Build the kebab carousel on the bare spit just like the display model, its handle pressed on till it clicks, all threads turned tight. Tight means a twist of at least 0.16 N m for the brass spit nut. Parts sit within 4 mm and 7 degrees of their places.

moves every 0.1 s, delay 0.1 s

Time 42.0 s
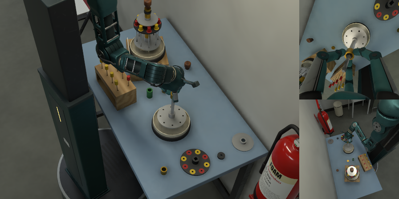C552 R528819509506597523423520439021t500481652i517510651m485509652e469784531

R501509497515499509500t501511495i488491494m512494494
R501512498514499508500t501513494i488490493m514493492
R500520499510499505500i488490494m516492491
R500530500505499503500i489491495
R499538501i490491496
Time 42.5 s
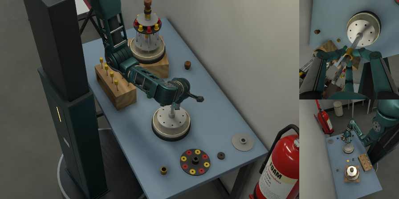C552 R528824508494589544421523443021t500481652i516509650m484509653e476782523

R499539502i490491496
R499534502i490491496
R499528501i490491495
R499521501i490491495m517490490
R499516501t500510495i492493497m513492493
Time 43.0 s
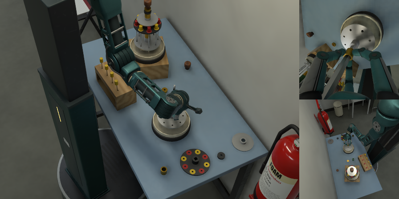C552 R528841508493589545421523443021t500481652i516509650m484509653e477782522

Rt500504499i497498499m504497498
Rt500499500i501500500m499500500
Rt500499500i501501500m499501500
Rt500498500i502501500m498501500
Rt500498499i502501500m498501499
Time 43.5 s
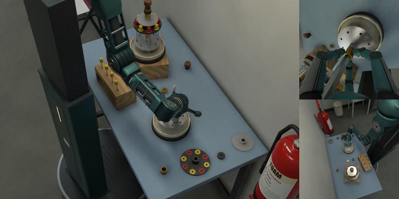C552 R528845508492589545421523443025t500479653i517510650m482510653e477782521

Rt500497499i503502500m497502499
hold
Rt500498500m496502500
Ri501501501
Rt500499501i501501502
hold
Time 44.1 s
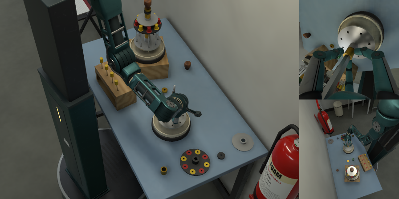C552 R528845509492589546421523443034t500475652i521512651m477513653e477782521

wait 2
R501493496m501500500
R502486491t500497500i503502500m498501500
R505484481t500496500i504502500m497502500
R511485475499498500500
R528486481496491501500
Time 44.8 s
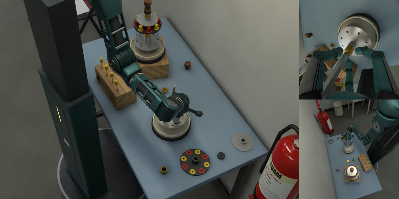C552 R529841505493589545421523443039t500472653i524514652m476514653e479781519

R544489495493484501500
R547492520491480501500
R540495541491479501500
R520500556492480500500
R499503561493481498500
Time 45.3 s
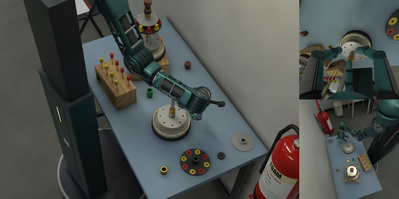C552 R548836507480593531440513421043t500470653i526515652m474515653e495775514

R477507558495481497500
R463509550497482496500
R454511542499483497500
R449512536501483497500
R446513531502483498500
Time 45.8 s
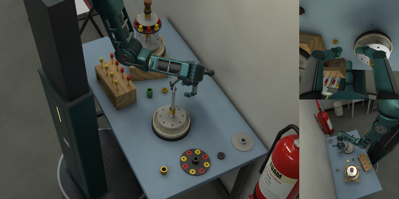C552 R536840535477596514470507405043t500470653i526515652m474515653e482782531

R445514527503484498500
R450515522503486498500
R458516517503488499500
R470516511502492500500
R482515506502495500500
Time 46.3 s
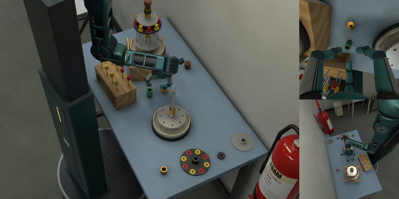C552 R510847548478597511498511401043t500470653i526515652m474515653e459784539

R493509503
R498504501
hold
hold
R500509499
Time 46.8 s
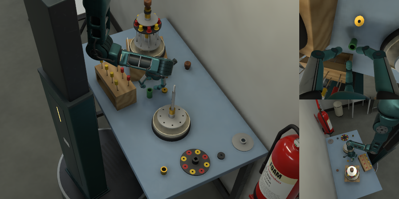C552 R505851550477597512502513401043t500470653i526515652m474515653e456784539

R500519499
R501524499
R501522500t500503500i498499500m503498500
R500518500t500506500i496498500m505497500
R499513500
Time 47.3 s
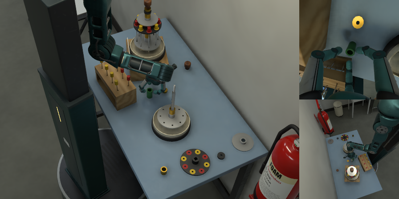C552 R505860550477597512502513401042t500471653i525515652m474515653e458784539

R499507500t500506500i496498500m505497500
R500502500t500506500i496498500m505497500
Rt500506500i496498500m505497500
Rt500506500i496498500m505497500
Rt500501500i496497500m502499500
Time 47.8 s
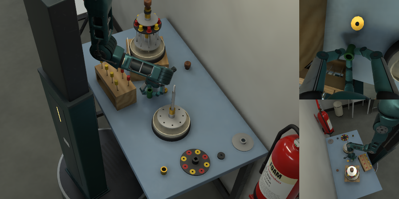C552 R505864550477597512502513401026t500480653i520511653m482511653e459784538

Rt500505497i494497497m506496496
Rt500510495i488493494m513493493
Rt500512494i486492492m515491492
R500499500t500509496i488493494m511494495
R500491500500501500500
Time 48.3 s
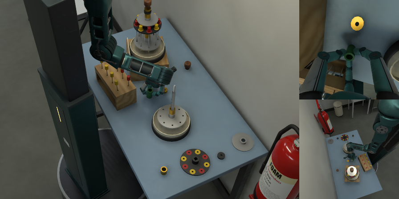C552 R505864550477597512502513401022t500482652i519511652m484509652e459784538

R501481500500502500500m511494494
R503469498499506500500t500509496i487493493m512493494
R506460497497512499500
R510453494496521499500t500510496i486492493
R514448491495528499500t500511495i485491492m514492493
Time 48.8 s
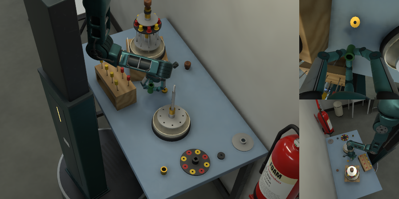C552 R507852549479597512493511401022t500483652i518511652m484509652e455784540

R516445488496531499500t500512494i484490491m515492492
R517445485497532498500
R518445480499532498500m515492492
R519445475501532497500m515492492
R519447470501532497500
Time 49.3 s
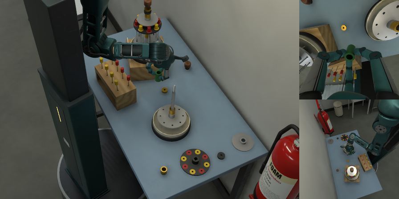C552 R515823542490598515443507418021t500483652i518511652m484509652e451783542

R519450465501531497500
R518454460501531497500
R517459457502530498500
R514467457503528500500
R511476460503524501500
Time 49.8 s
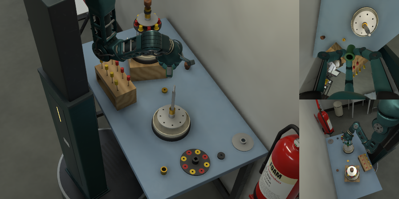C552 R525798523506598520409513461021t500483652i518511652m484509652e464784537

R507488469502518501500
R504497480501512501500
R502501490500506501500
hold
hold
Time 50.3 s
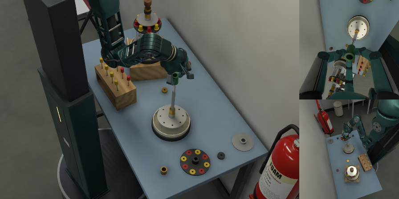C552 R528792509510597522401513490021t500483652i518511652m484509652e472784529

hold
R501503501499500501500t500511495m515493492
R501506502499500502500m515493492
R501508502499500502500i483490490m515493492
R500508501m515493492
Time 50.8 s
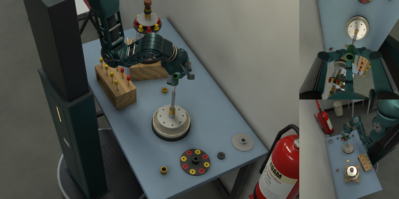C552 R529793509509597521401511490021t500483652i518511652m484509652e471784530

R500512500m515493492
R500516499m515493493
R500520500m515493493
R500521500m515493493
R500520500m516493492
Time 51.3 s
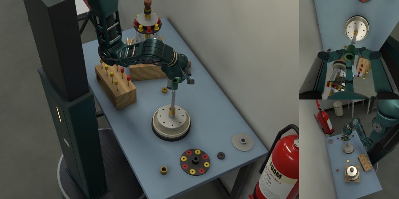C552 R529801510508598520401510490021t500483652i518511652m484509652e468784533

R500519500m516493492
R499522500m516493492
R499524500501500500500i483490491m516493492
R500521500505500498500t500507497i488493494m511496495
R500517499509500495500m511496495
